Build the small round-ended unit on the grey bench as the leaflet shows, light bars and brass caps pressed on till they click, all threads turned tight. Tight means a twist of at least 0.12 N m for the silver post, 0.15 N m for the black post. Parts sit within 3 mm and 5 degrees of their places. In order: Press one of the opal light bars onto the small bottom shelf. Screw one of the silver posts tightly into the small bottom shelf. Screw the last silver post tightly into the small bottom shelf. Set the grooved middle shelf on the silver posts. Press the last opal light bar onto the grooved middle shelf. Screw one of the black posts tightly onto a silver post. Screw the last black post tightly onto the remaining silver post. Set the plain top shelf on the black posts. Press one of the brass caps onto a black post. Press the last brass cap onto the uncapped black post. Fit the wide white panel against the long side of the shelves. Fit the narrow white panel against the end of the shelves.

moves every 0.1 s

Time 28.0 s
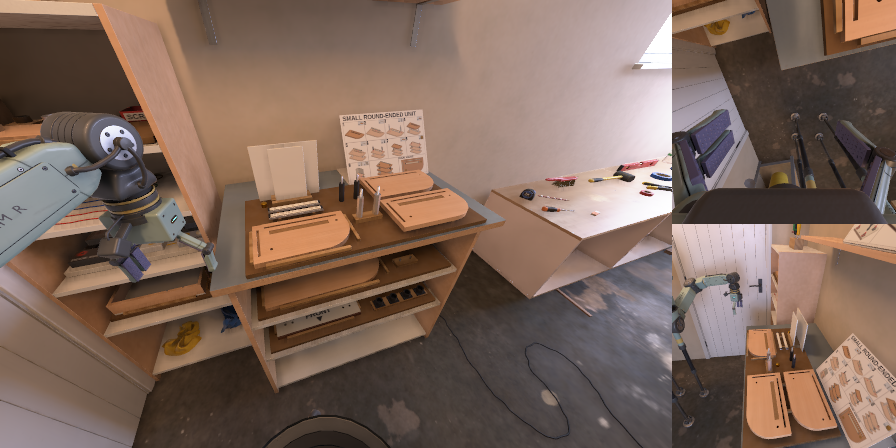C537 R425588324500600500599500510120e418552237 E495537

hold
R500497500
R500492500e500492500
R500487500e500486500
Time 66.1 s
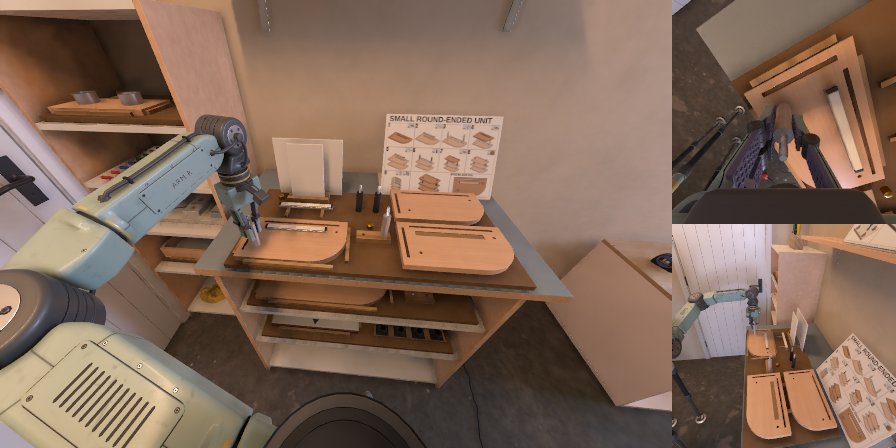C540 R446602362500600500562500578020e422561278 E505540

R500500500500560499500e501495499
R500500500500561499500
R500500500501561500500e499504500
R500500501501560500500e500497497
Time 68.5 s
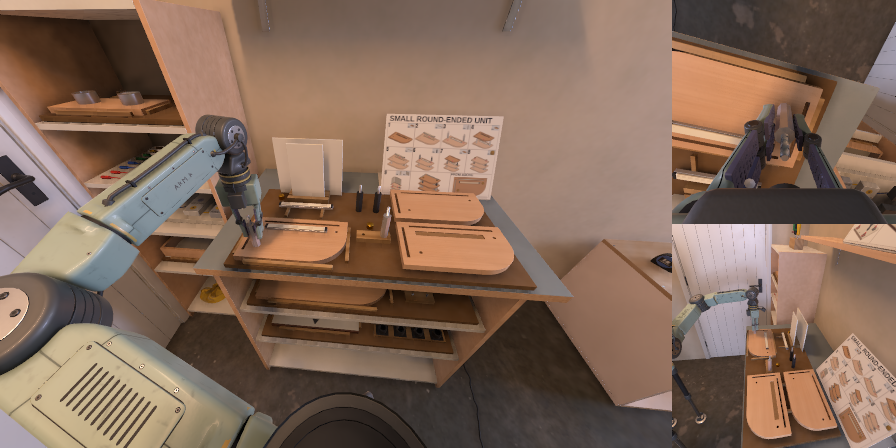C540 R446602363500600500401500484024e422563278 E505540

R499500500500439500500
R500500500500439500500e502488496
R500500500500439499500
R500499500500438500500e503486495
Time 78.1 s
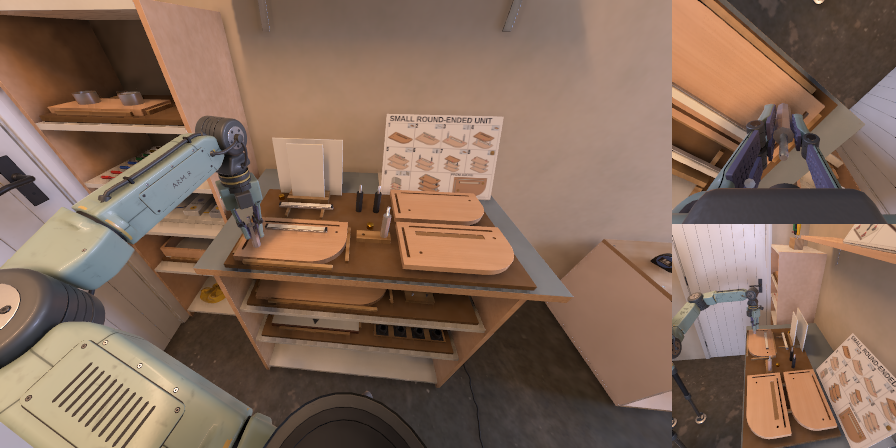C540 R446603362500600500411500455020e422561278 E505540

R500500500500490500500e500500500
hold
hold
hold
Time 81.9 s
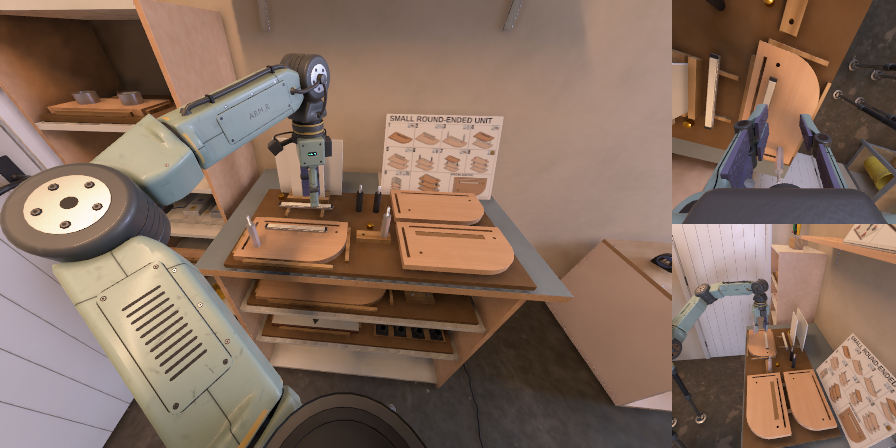C540 R491579370499600500532500405040e443542298 E505540

R564501511500454499500e532502534
R563503509501455499500e533500530
R562505507501456500500e534502529
R559510503501458500500e532505526
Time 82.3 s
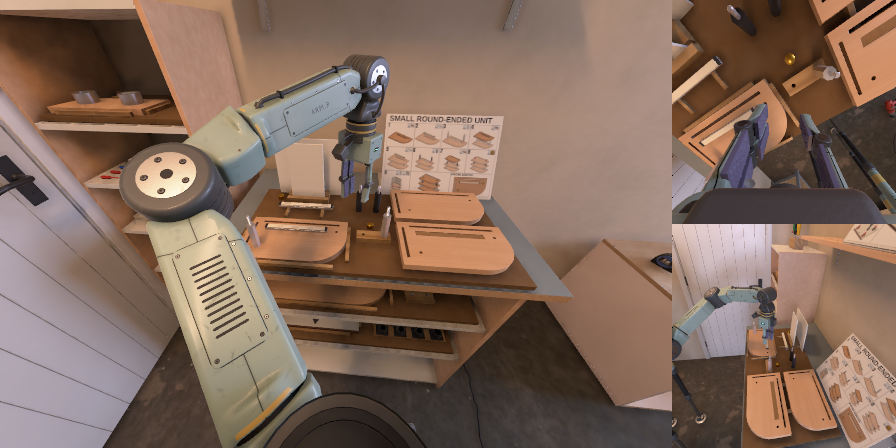C540 R518580374499600500583500445040e457542312 E505540

R554515500500460499500e528509523
R541514498500468499500e521507516
R526509498500479500500
R513505498501489500500
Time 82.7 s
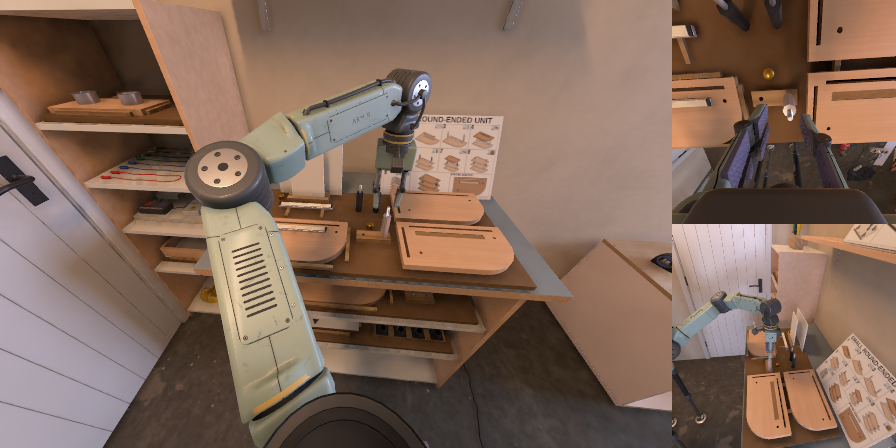C540 R536586374499600499599501488040e467545319 E505540

hold
hold
R499499500
hold
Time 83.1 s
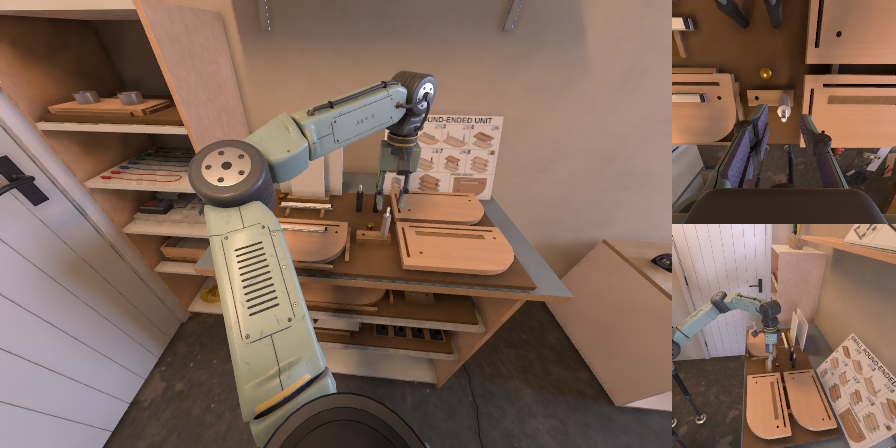C540 R537586374500600500600500491040e468544319 E505540

hold
R500508500
R500517499499500499500
R500525499
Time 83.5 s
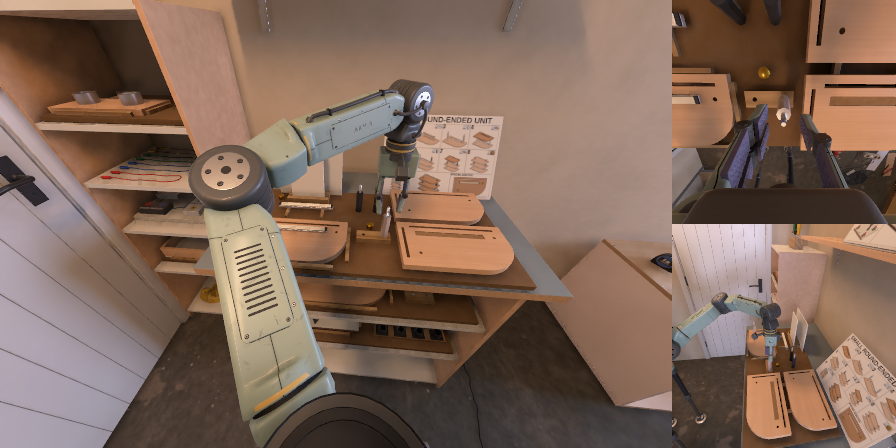C540 R537591374500600499600500491040e467546320 E505540

R500528499e494510502
R500528499
R500524500
R500516500
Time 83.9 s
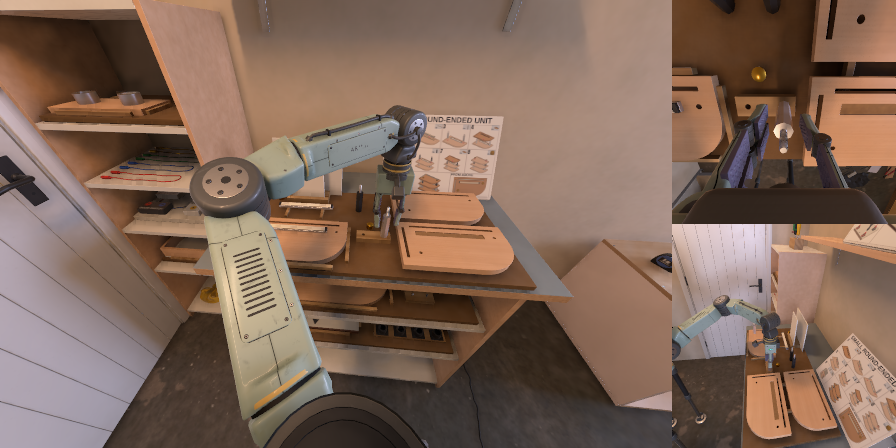C540 R537602373500600499600499491040e464551321 E505540

R500507500
hold
hold
R500500500500500500460
hold
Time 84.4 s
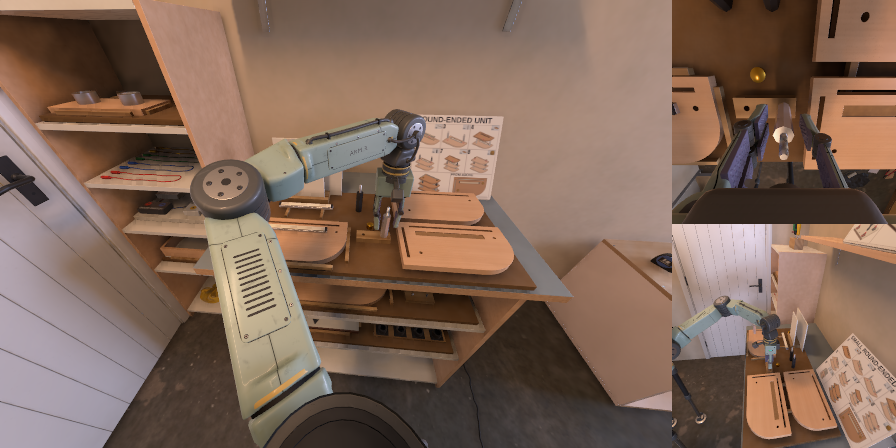C540 R537603373501600499600499491040e464552321 E505540

hold
hold
hold
hold
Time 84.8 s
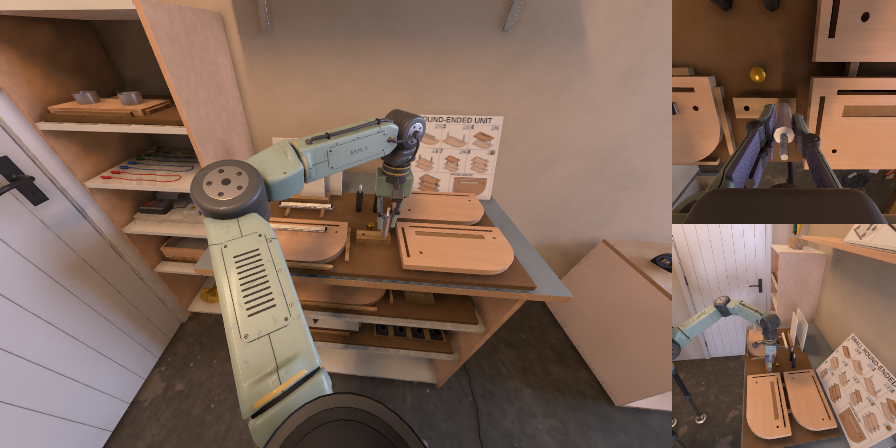C540 R537603373500600499600499491021e464552321 E505540

hold
hold
hold
hold
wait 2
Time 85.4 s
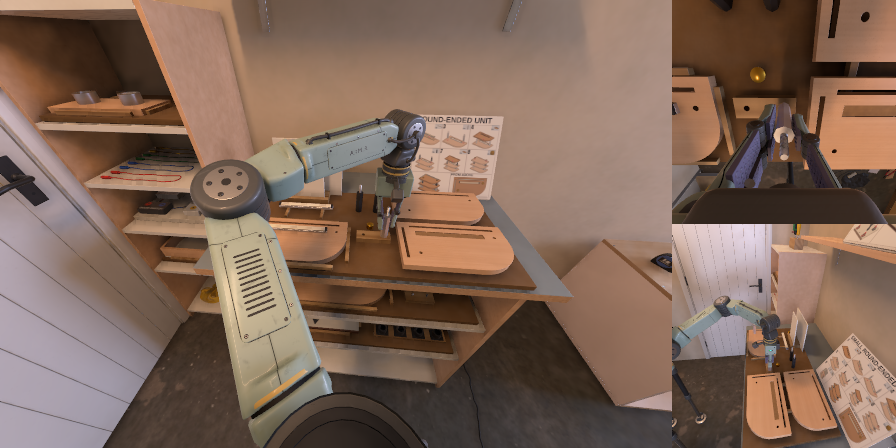C540 R537603373500600499600499491020e464552321 E505540

R500494500
R500487500
R500481500501500500500
R499479500501498501500e504487496
